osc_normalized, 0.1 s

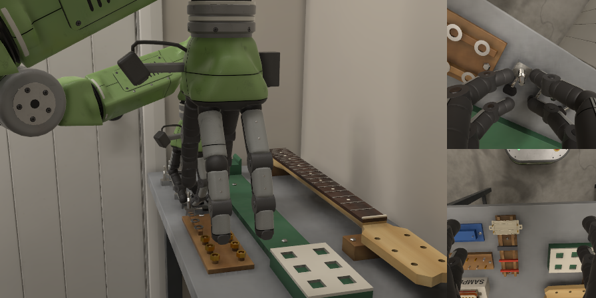R 372 -114 1055, 0 0 -100, 0 100 0, 126, tips 18 -74 147, 18 74 147, -18 74 147, -18 -74 147. L 438 360 890, -1 0 -100, -49 87 0, 16, tips 18 16 147, 18 -16 146, -18 -15 146, -18 15 146. Base. Camera 258 -579 1222, 23 94 -24, 97 -24 0

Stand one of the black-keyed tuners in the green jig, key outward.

[0.000, 0.000, 0.000, 0.000, 0.000, 0.000, -1.00, 0.000, 0.000, 0.000, 0.000, 0.000, 0.000, 0.000, 0.000, 0.000, 0.000, 0.000, 0.000, 0.000, 0.000, 0.000, 0.000, 0.000, 0.000, 0.83, 0.000, -0.032, 0.000, 0.000, 0.026, 0.000, 0.000, 0.022, 0.001, 0.000, -0.032, 0.000, 0.000, 0.000, 0.000]
